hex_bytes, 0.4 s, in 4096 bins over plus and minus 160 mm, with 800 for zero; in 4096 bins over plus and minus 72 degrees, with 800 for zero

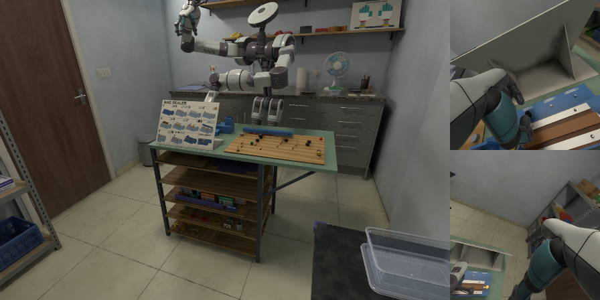R -245 -99 1716, 0 100 0, -63 0 -78, 119, tips 21 -14 152, 30 130 154, 6 130 155. L -135 436 1597, -9 99 10, 22 -8 97, 14, tips 24 -34 133, 26 -83 135, 9 -54 93. Base. Camera 1395, -2 41 91, 100 4 0

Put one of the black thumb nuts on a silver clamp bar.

8008008008008008000008008008008008008008008008005D076D7B4800800800E0C800800800800800800800800800800800800
